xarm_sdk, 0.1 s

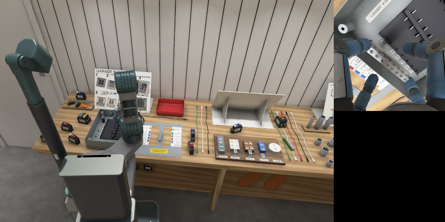R 408 -31 917, 1 6 -100, 100 -7 0, 91, tips 0 -54 158, 44 0 156, 0 56 158, -44 0 156. Base. Camera -675 -241 1939, 76 -3 -65, -3 -100 1
arm.set_servo_cartesian([407.7, -30.8, 916.5, 179.8, -3.3, 85.9])
arm.set_gripper_position(485)
arm.move_thumb(0.0, -54.1, 157.6)
arm.move_index(44.2, 0.0, 156.4)
arm.move_middle(0.0, 56.3, 157.8)
arm.move_ring(-44.1, 0.0, 156.4)
base.move(0.0, 0.0, 0.0)

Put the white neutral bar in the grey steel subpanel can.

arm.set_servo_cartesian([397.9, -52.8, 898.5, 180.1, -3.7, 82.4])
arm.set_gripper_position(407)
arm.move_thumb(0.0, -50.1, 157.6)
arm.move_index(49.2, 0.0, 157.4)
arm.move_middle(0.0, 49.3, 157.8)
arm.move_ring(-49.1, 0.0, 157.4)
base.move(-0.1, 0.0, 0.0)
